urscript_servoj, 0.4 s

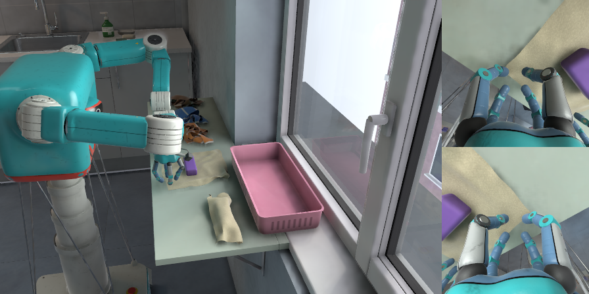R joints 84 39 -90 114 80 -74 -93, 360 -98 28, -1 -1 -100, -99 -11 1, 34, tips 0 -24 123, 24 0 123, 0 23 123, -24 0 123. L joints 92 36 -98 114 -95 66 95, 355 85 27, -2 0 -100, 100 -1 -2, 34, tips 0 24 123, 24 0 123, 0 -24 123, -24 0 123. Torso joints 385. Base. Camera 335 -1285 768, 15 87 -47, 98 -18 -1
servoj([1.4580, 0.6804, -1.5660, 1.9959, 1.4039, -1.2896, -1.6181]) # right
rq_move(187) # right
set_thumb([0.000, -0.024, 0.123]) # right
set_index([0.024, 0.000, 0.123]) # right
set_middle([0.000, 0.023, 0.123]) # right
set_ring([-0.024, 0.000, 0.123]) # right
servoj([1.5985, 0.6362, -1.7119, 1.9825, -1.6564, 1.1445, 1.6602]) # left
rq_move(186) # left
set_thumb([0.000, 0.024, 0.123]) # left
set_index([0.024, 0.000, 0.123]) # left
set_middle([0.000, -0.024, 0.123]) # left
set_ring([-0.024, 0.000, 0.123]) # left
set_torso([0.385])
set_base([0.000, 0.000, 0.0000])

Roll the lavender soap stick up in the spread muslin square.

servoj([1.4350, 0.6691, -1.5836, 1.9810, 1.3726, -1.2736, -1.6182]) # right
rq_move(186) # right
set_middle([0.000, 0.024, 0.123]) # right
servoj([1.5874, 0.6117, -1.7371, 1.9640, -1.6803, 1.1206, 1.6716]) # left
set_index([0.023, 0.000, 0.123]) # left
set_torso([0.383])
set_base([0.000, 0.000, 0.0001])
